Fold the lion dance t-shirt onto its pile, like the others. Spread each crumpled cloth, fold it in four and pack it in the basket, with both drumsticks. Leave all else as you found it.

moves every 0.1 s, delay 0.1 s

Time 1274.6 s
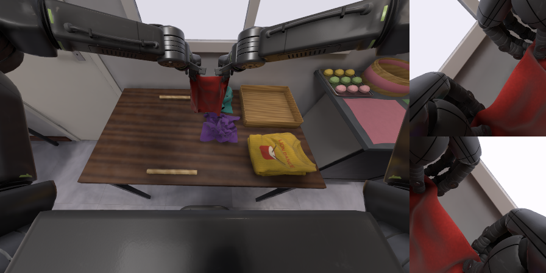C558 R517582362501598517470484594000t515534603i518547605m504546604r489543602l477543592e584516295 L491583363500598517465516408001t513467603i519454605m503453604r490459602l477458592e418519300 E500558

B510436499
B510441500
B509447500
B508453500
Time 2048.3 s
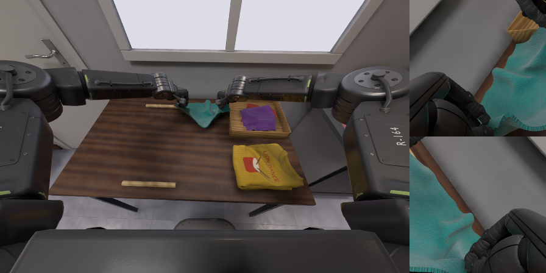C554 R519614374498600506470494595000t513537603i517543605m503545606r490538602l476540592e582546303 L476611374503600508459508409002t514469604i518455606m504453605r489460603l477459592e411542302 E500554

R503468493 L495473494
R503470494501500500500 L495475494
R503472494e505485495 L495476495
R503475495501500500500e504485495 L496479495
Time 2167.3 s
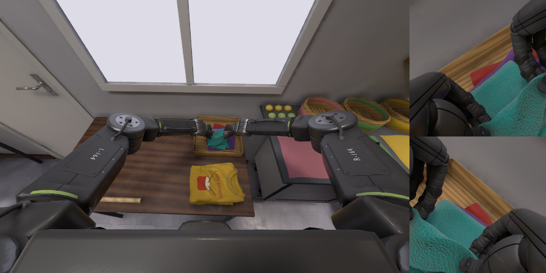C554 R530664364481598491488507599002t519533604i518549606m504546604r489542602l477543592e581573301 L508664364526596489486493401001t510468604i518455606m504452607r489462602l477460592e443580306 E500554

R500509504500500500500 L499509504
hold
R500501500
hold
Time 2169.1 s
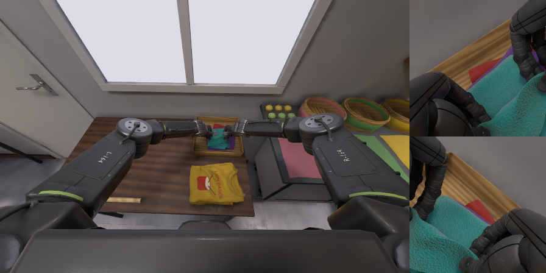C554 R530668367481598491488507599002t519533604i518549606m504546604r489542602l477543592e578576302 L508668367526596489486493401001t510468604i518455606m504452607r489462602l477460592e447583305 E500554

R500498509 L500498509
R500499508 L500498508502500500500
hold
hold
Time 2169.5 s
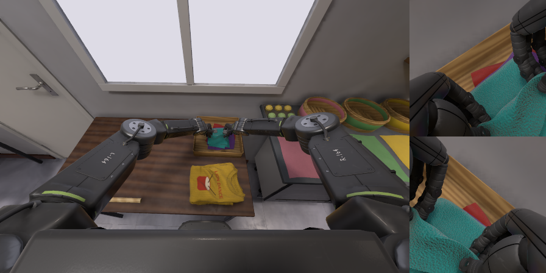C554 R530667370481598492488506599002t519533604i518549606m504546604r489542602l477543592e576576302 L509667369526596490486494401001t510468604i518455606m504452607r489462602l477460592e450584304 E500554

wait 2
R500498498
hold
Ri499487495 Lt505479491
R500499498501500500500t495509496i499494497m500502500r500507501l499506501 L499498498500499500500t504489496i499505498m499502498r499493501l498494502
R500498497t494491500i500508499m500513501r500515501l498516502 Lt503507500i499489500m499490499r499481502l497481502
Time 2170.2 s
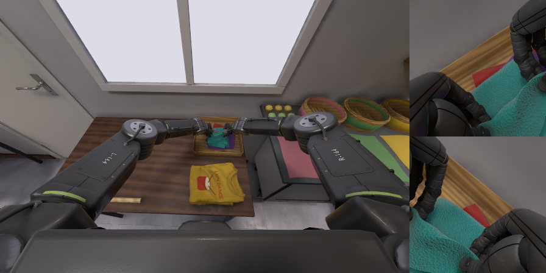C554 R530667371481598492488506599002t519534604i518549606m504546604r489542602l477543592e575576303 L509667370526596491486495401001t510468604i518455606m504452607r489462602l477460592e450584304 E500554

R500498497t493478501i500516500m500520501r499524500l500524501 Lt503520500i499475500m499482499r500473500l499475501
Rt494476501i500518500r501518499l502517500 L499497498t503523500i499479499m500484498r501477499l502478499
R499498497t497482500m500512500r501510499l502511499 Li500486499m500487499r501487498
Rt499493500m500505500r501506499l501506498 Lt500507500i500496499m500494500r501494499l502494498
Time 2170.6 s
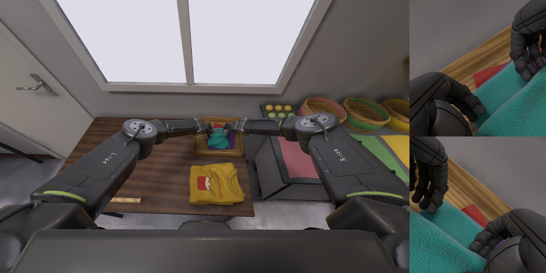C554 R531667371481598493488505599035t513516605i518563606m504564605r489563603l476565593e575576302 L509667371526596491487495401035t513483605i518435606m503437606r489437603l475436593e450584304 E500554

R499497498i500501500l500504499 Li500499500
Rt500501500 L499497498r500499500
Ll500499500
R499498498
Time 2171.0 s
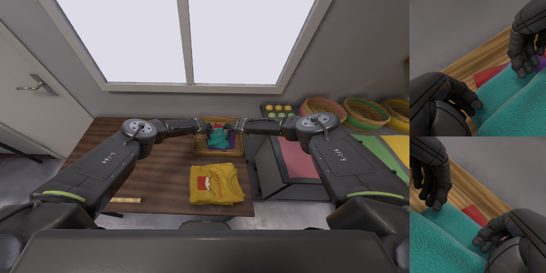C554 R531667371481598493488505599047t512509605i518569606m504568605r490569602l477571592e576576302 L509667371526596491487495401047t513490605i518431605m503431606r490431602l477430592e450583304 E500554

R499498498
R499497498 L499498497
L499497497
hold
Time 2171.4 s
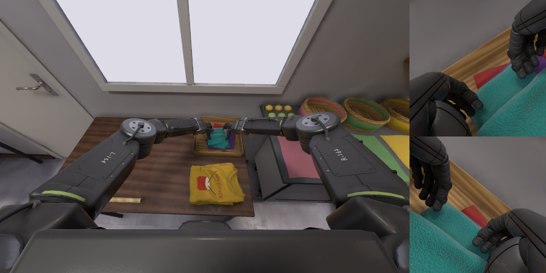C554 R530666371481598493488505599046t512510605i518569606m504568605r490569602l477571592e576575302 L509666371526596491487495401047t513490605i518431605m503431606r490431602l477429592e450583304 E500554

R500498498 L499497498
R500498498
hold
R499498498
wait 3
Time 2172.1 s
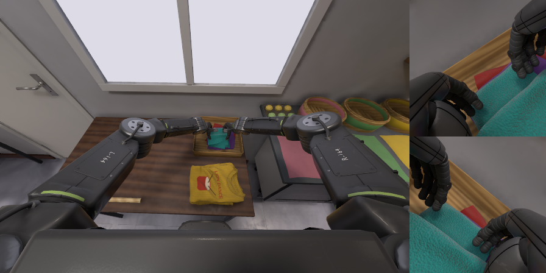C554 R531666371481598493488505599046t512510605i518569606m504568605r490569602l477571592e576575302 L509666371526596491487495401047t513490605i518431605m503431606r490431602l477429592e449583305 E500554

hold
R499498497
hold
hold
R499499497
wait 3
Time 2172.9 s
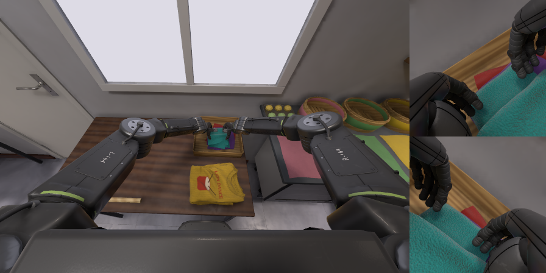C554 R530666370481598493488505599046t512510605i518569606m504568605r490569602l477571592e576575302 L509666371526596491487495401047t513490605i518431605m503431606r490431602l477429592e449583305 E500554

R500501499501500499500 L499500498501500500500
R501504500502500499500 L499503499502500500500
R501508501504500499500 L499506500504501500500
R501510501505500500500 L499509500505501501500
R501513500506500500500 L499511499506501501500
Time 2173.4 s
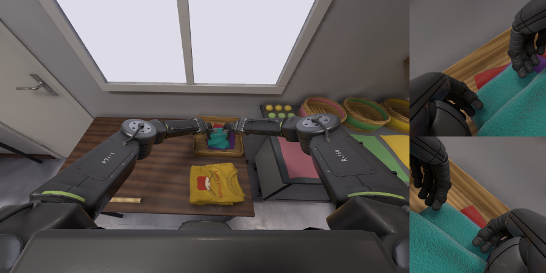C554 R531667371482598495488503599046t512510605i518569606m504568605r490569602l477571592e576576302 L508667371526596493486497401047t513490605i518431605m503431606r490431602l477429592e450584304 E500554

R501513499506500500500 L500512498506500500500
R500513498506500500500 L499512497506500500500
R500511497505500500500 L499511497505500500500
L499508497
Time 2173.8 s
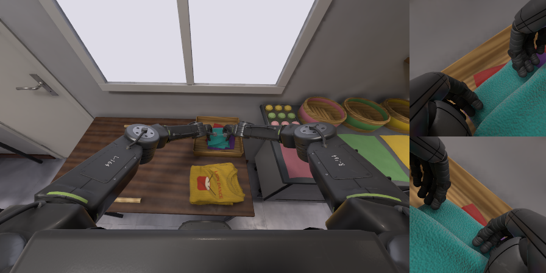C554 R531671371482598501487497599046t512510605i518569606m504568605r490569602l477571592e576582300 L508671371525597499486503401047t513490605i518431605m503431606r490431602l477429592e451587302 E500554

R500504498
hold
Rt500499500
hold
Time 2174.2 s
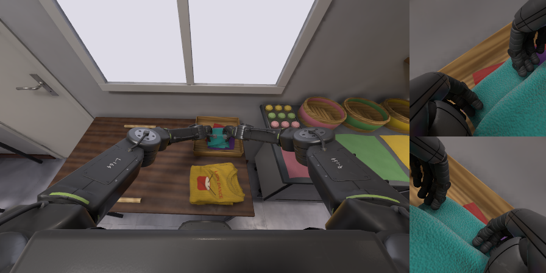C554 R531673371482598503487495599046t513510604i518569606m504568605r490569602l477571592e576585298 L508673371525597501486505401046t513490605i518431605m503431606r490431602l477429592e452589301 E500554

hold
hold
hold
R500500499 Lt499499500
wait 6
L500500498
Lt500501500
Rt499499500
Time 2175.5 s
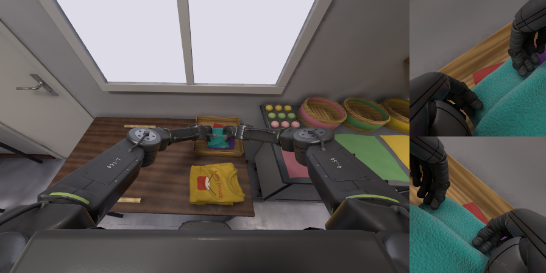C554 R531673372482598503487495599046t513510604i518569606m504568605r490569602l477571592e576585298 L508673371525597501486505401046t512490605i518431605m503431606r490431602l477429592e452589301 E500554

L499500498
hold
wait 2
R500500497501501500500t499496500i500503500m500503500r500503500l500503500 L500500496501500499500t500503500i500497500m500497500r500497500l500497500
R500501496t499489500i500508500m500509500r500508500l500508499 L500501495502499499500t500510500i500492500m500492500r500491500l500492499
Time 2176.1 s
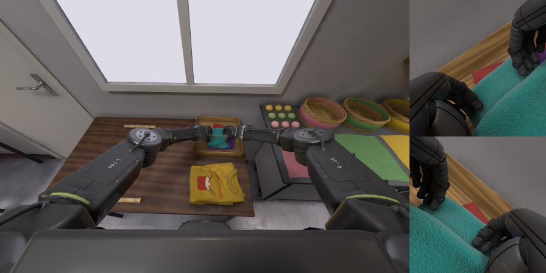C554 R531673372482598503487495599046t513510604i518569606m504569605r490569602l477571592e576585298 L508673371525597501486505401046t513490605i518431605m503431606r490431602l477429592e453590301 E500554

R500501495502501501500t499482499i500513500m500514500r500512500l500511497 L499501494t500518499i500487500m500487500r500487500l500489497
R499501494t500482498i500512500m500512500r500510500l500509497 L499500494t500519498i500489500m500488500r500489500l500491497
R499500494t500486498r500507500 L499500494502500500500t500511498r500493500
R499500494502500500500t501499500l500502499 L499500494t500501500
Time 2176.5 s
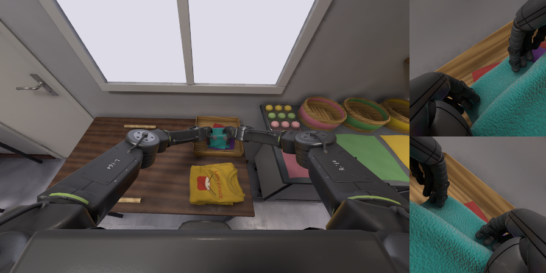C554 R531673371481598504488493599079t512491603i518583606m503582605r490581602l477582589e578587297 L509674370526597503487506401078t513509604i518418606m503418606r489418602l477418589e451591301 E500554

R499500494t501505502r500502500 L499500494t500496501
R500500494 L499500494501500500500
R500500494501500500500t500504501 L499500494502500500500t500497501
R500500494501500500500t500505501m500499500r500496500l500498501 L499500494
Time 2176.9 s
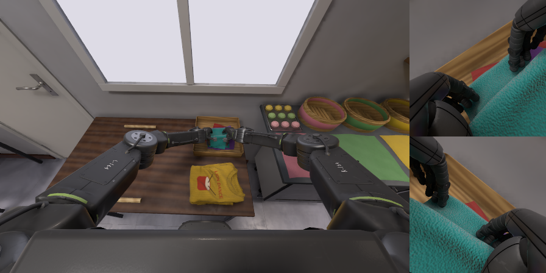C554 R531674369481598506488492599078t513493604i518584606m503584605r490584602l477583589e579588295 L509674369526597504486508401077t513507604i518417606m503416606r489416602l477418589e449591300 E500554

R499500495502500500500t500509502i500497501m500498500 L499500494
R499500495t500512502i500495501m500496500r500496500l500498501 L499500494
Rt500509501m500497500 L500499495501500500500
hold
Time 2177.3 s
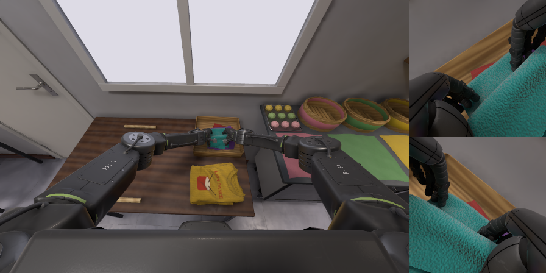C554 R531674368481598507488491599064t513504607i518580607m503581605r490580602l477581590e581589294 L508674368526597505486509401076t513505605i518417606m503416606r489416602l477418589e448592300 E500554

Rt500501499r500499500l500499500
Rt500497499i500501499r500498500
Rt500496499i500502499l500499501
Rt500496499r500498500l500499501
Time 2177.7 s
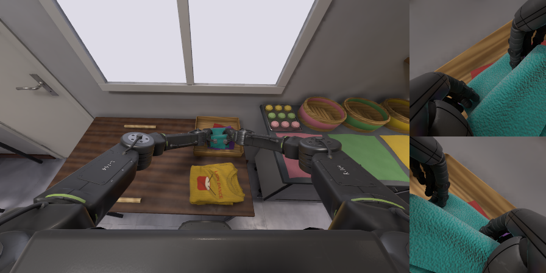C554 R531674368481598507488490599062t513505606i518579606m504580605r490578602l477579590e581590294 L509674368525597506487510401076t513505605i518417606m503416606r489416602l477418589e447592300 E500554

Rt500497499r500498500l500498501
hold
Rm500499500r500498500l500498501
Rt500499500i500499500
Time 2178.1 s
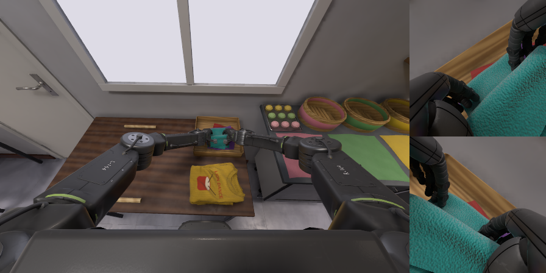C554 R531674368481598507488490599067t513501605i518581606m504580605r490576602l477576591e581590294 L509674368526597506487510401076t513505605i518417606m503416606r489416602l477418589e447592300 E500554

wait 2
R500495499t500499500 L498495499t500498500i500501500m500499500r500503500l499501501
R500490499500499500500i500501500r500502500l500502499 L498490500t500492502i500504501m500502500r500505500l500503501
R500483500499499500500t500498500m500501500r500505500l500504498 L497484500499501500500t500484502i500508501m500504500
R500479499r500506500l500505498 L498479500t501478501i500511501m500506500
R499475499 L498475498
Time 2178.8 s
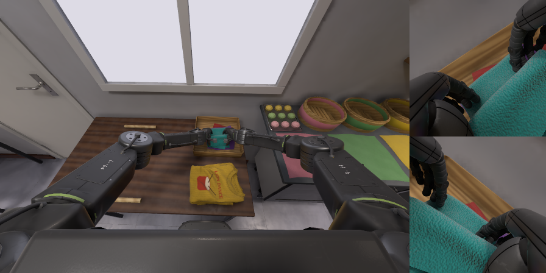C554 R531672368481598507488491599068t512500605i518581606m504579605r490577602l477576591e582588294 L508672368526597506487510401066t513498606i518421606m503418606r490420602l477420590e446591300 E500554

R499474496 L499474496t500489499i500506500m500504500r500502500l500501501
R500477493 L499477493t499518498i500492499m500498500r500498500l499498499
R499484492 L499484493
hold
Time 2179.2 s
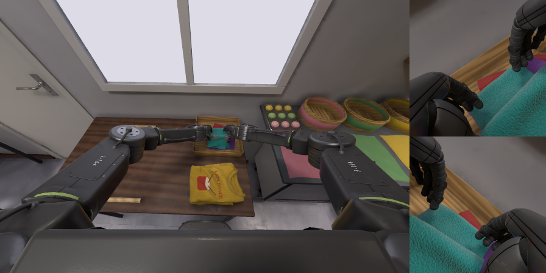C554 R531665367481598506487491599070t512498605i518581606m504580605r490581602l477581589e586584294 L508665367525597505486509401046t513484606i518428607m503422606r490421602l477420590e441587303 E500554

Li500497499l500498499
R500499498
hold
R499499499i500501500m500499500r500499500l500499500 Li500501500l499502501
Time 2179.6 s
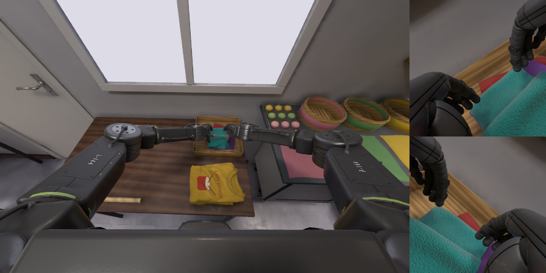C554 R531663366481598506487491599070t512498605i518581606m504580605r490581602l477581589e587583294 L508663366525597505486509401069t512502605i518420605m503419606r489419603l477421590e439586303 E500554

R499499500t500505500i500495500m500493500r500493500l500494502 L499499499500499500500t500494500i500507500m500506500r500506500l499506502
R499499501500499500500t500511500i500490500m500488500r500488500l500491502 Lt500489500i500512500m500511500r500511500
R499499502500498500500m500488500r500488500l500490502 L499499500500498500500t500489500i500512500m500511500r500511500l500505500
R499499503500497500500t500509500i500491500m500495500r500495500l500493501 L500499500500497500500t500491500i500505500m500505500r500504500l500504500
R498499504499496500500t500502500i500498500m500497500r500497500 L500500501499496500500t500497500i500503500m500505500r500504500l500504500
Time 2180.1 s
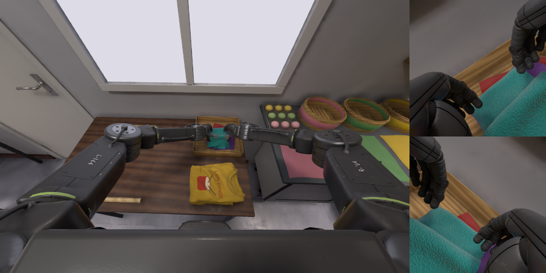C554 R531663367481598506487491599052t512507605i518572606m504570605r490570602l477572591e587582294 L508663367525597505487509401050t512493605i518431605m503429606r489429603l477428592e439586303 E500554

R498500505499496500500t500502500i500497500 L500500501499496500500t500501500i500501500m500501500l500502500
R498500505499495500500i500500499 L499500501499495500500t500496499i500504499m500503499
R499501505499495499500t501507499i500497499m500498499 L499500501499495499500t500498500i500501500
R498500505499495499500t500501500m499500500 L499500500499495499500t500494499i500503500m500503499
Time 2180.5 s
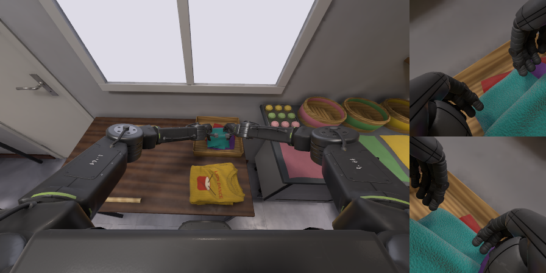C554 R531663368480598504483492598045t512511605i518568606m504567605r490568602l477569592e585581296 L508663367525597505491508401044t513490605i518434605m503432606r490432603l477431592e440586303 E500554

R498501505498495499500m500501500 L500501500498495500500t500501500i500499500m500500501
R498503504498495500500m500501500 L500502500498495500500t500501500i500499500m500499500
R499503504498495500500t500499500 L500503500498495500500m500499500
R499506503498495500500 L499506500498495500500
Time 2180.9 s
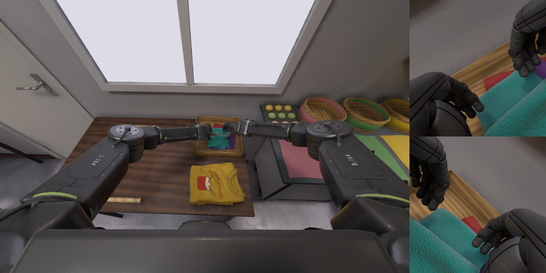C554 R530664370481598501477494597042t513512605i518566605m503567605r490568602l477569592e582578299 L508664368525597505496506400040t512487604i518435605m503434605r490432603l477431592e442587303 E500554

R500508503 L499509499498495500500
R500510502499497499500 L499511499
R500510501 L500511499
R499509499 L500510499
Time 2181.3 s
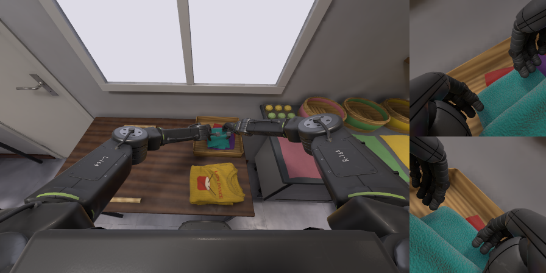C554 R530666371481598498473496596042t513512605i518566605m503567605r490568602l477569592e577576302 L508666368525597504501504400041t512488604i518434605m503433605r490432603l477431592e444588302 E500554

R499507498 L499508499
R499505498 L499505499
hold
hold
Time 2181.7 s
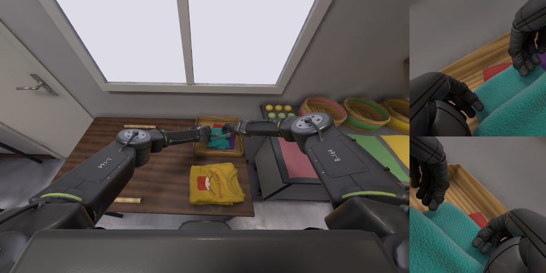C554 R530669372481598498472497596042t513512605i518566605m503567605r490568602l477569592e574577303 L508669368525597504502503400041t512488604i518434605m503433605r490432603l477431592e446590301 E500554

hold
hold
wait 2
R499499496
hold
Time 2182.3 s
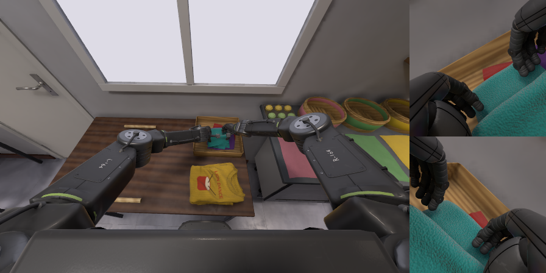C554 R531670372481598498472497596042t513512605i518566605m503567605r490568602l477569592e573577303 L508670368525597504502503400041t512488604i518434605m503433605r490432603l477431592e446590301 E500554

hold
Rt500500499
hold
hold
Rt500504500i500497500m500497500r500496500l500497500 Lt500496500i500504500m500504500r500504500l500504500
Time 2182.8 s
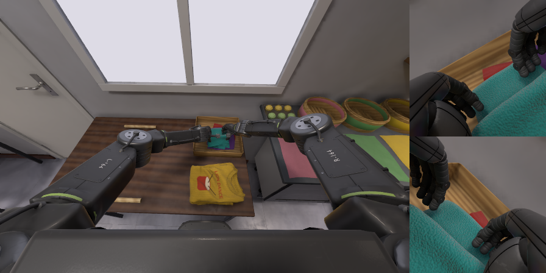C554 R530670372481598498472497596042t513512604i518566605m503567605r490568602l477569592e573577303 L508670368525597504502503400041t512488604i518434605m503433605r490432603l477431592e446590301 E500554

Ri500495500m500495500r500495500l500496500 L500499498t500495500i500505500m500505500r500505500l500505500
R499498496t500505500r500495500l500496500 Lt500495500i500505500r500505500
Ri500496500m500496500r500495500l500496500 Lt500496500i500505500m500505500r500506500l500505500
Rt500503500i500496500m500496500r500495500l500496500 Lt500496500i500504500m500504500r500506500l500505500
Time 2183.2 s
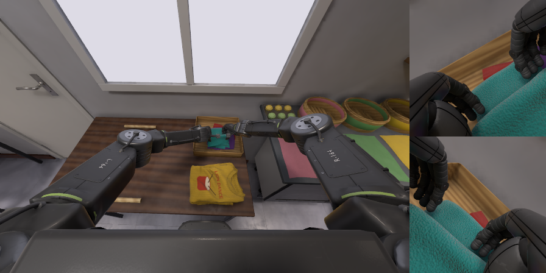C554 R531670372481598498472497596034t513516604i518562605m503562605r490562602l477565592e574577302 L508670368525597504502503400032t513483604i518439605m503438605r490438603l477436592e446590301 E500554

R499499497t500503500i500496500m500496500r500495500l500496500 L499499498t500496500i500504500m500505500r500506500l500505500
Ri500496500m500496500r500495500l500495500 Lt500496500i500504500m500505500r500506500l500505500
Rt500503500i500496500m500496500r500495500l500495500 Lt500496500i500504500m500504500r500506500l500505500
Rt500504500i500496500m500496500r500495500l500495500 Lt500496500i500504500m500505500r500506500l500505500
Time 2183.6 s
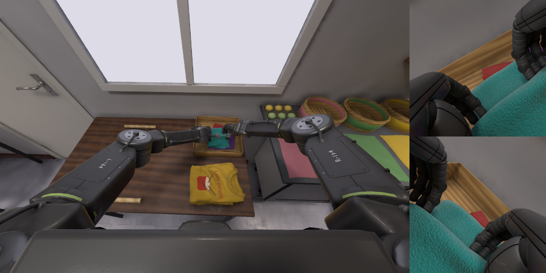C554 R531670371481598498472497596026t513519604i517557605m503557605r490556602l477559592e574577302 L508670368525597504502503400022t513479604i518444605m503444605r490445603l477442592e446590301 E500554

Ri500496500m500496500r500495500l500495500 Lt500496500i500504500m500505500r500506499l500505500
Rt500504500i500496500m500496500r500495500l500495500 Lt500496500i500504500m500505500r500506499l500505500
Rt500504500i500496500m500496500r500495500l500494500 Lt500495500i500505500m500505500r500506500l500505500
Rt500504500i500496500m500496500r500495500l500494500 Lt500495500i500505500m500505500r500505500l500505500
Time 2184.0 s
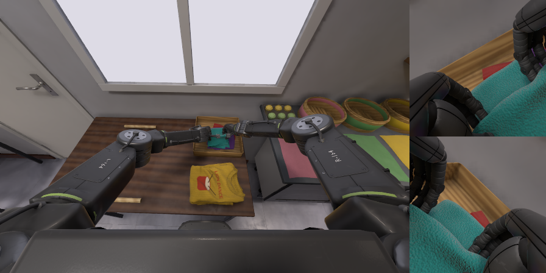C554 R531670371481598498472497596018t513522604i517552605m503552605r490550602l477553592e574577302 L508670368525597504502503400012t513474605i518449605m503450605r489453602l477449592e446590301 E500554

Rt500504500i500496500m500496500r500495500l500494500 Lt500495500i500505500m500505500r500505500l500505500
Rt500505500i500495500m500495500r500495500l500494500 Lt500494500i500505500m500505500r500505500l500505500
Rt500505500i500495500m500495500r500495500l500494500 Lt500493500i500506500m500506500r500505500l500506500
Rt500506500i500494500m500495500r500495500l500494500 Lt500491499i500507499m500506499l500506500
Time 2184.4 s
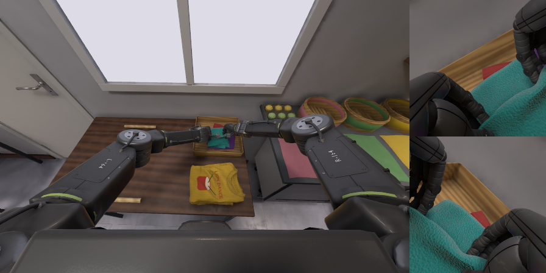C554 R531670371481598498472497596011t513525605i518548606m503548605r490544602l476545592e574577302 L508670368525597504502503400006t513472606i518453606m503454606r489459602l477455592e446590301 E500554

Rt500507500i500493500m500495500r500495500 Lt500492499i500508498m500507499
Rt500505499i500492498m500494499 Lt501487497m501505498
Rt500504499i500491497m500493499 Lt502478493i499510496m501507497
Rt500510498i499495499m500498499 Lt502470488i498514494m501509495
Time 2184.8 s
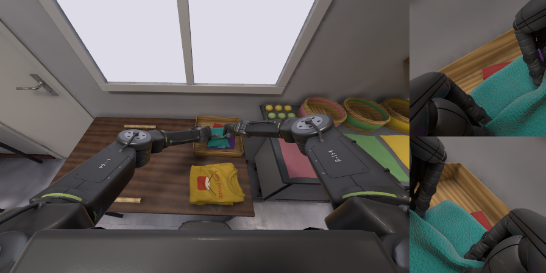C554 R531670371481598498472497596007t513523606i518543606m503543606r490539602l476541592e574577302 L508669368525597504502503400003t513472607i519456606m503456607r489462602l477460592e446590301 E500554

Rt500520495i499493498m500497498 Lt503470488i498515494
Rt501528491i498489496m501496497
Rt502529489i498485494m501493496 Lt503471488
hold
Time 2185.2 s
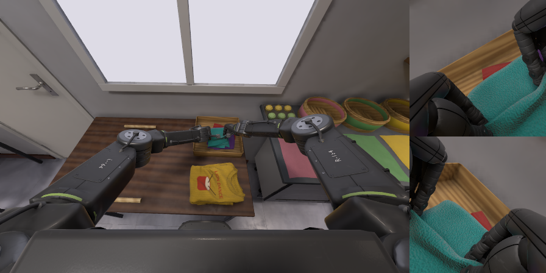C554 R530670371481598498472497596004t514527606i517544606m503543606r490538602l476540592e574577302 L508669368525597504502503400001t511470606i514456606m502457607r489462602l477460592e446590301 E500554

R500499497 L499500498
Rt500528489
R500499496 L499499497
Rm500493497 L499499497
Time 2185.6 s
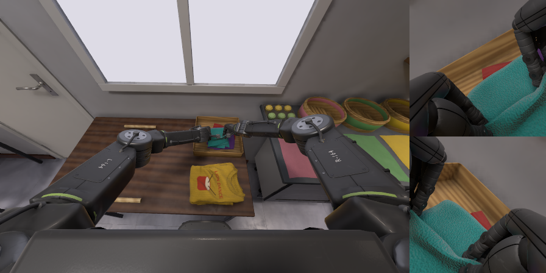C554 R530670371481598498472497596003t516527606i521543606m504542605r490538602l476540592e574577302 L508670368525597504502503400001t511470606i514456606m502457607r489462602l477460592e446591301 E500554

R500499496
R500499496 L499499497
R500499496
R500499496t500529489
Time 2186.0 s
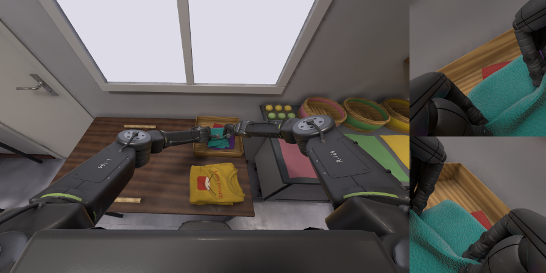C554 R531670371481598498472497596003t516527606i521543606m502542606r490538602l476540592e575578302 L508670367525597504502503400001t511470606i514456606m502457607r489462602l477460592e446591301 E500554

R500499496 L499499497
Ri495485494
Rm502493496
R500499497
